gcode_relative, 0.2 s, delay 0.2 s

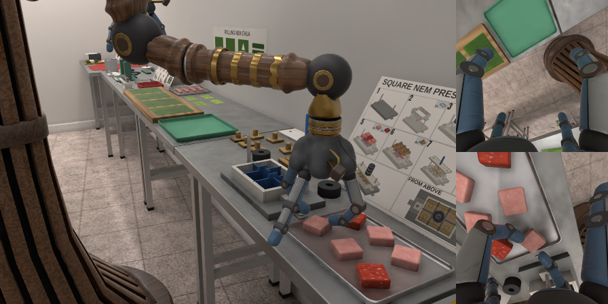R 338 -632 32, 0 0 -100, -9 100 0, 45, tips 0 -33 163, 143 0 160, 0 32 163, -144 0 160. L 425 251 325, 0 0 -100, 0 -100 0, 195, tips 0 110 179, 110 0 179, 0 -110 179, -110 0 179. Base. Camera -236 -1057 424, 59 73 -34, 77 -63 -2

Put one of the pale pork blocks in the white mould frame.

T1 G91 G1 X-0.2 Y0.4 Z-4.4 A0.0 B0.0 C0.0 S30.8
T1 M100 (thumb) 0.0 10.0 0.2
T1 M100 (middle) 0.0 -9.7 -0.4
T1 M100 (ring) 1.6 0.0 1.5
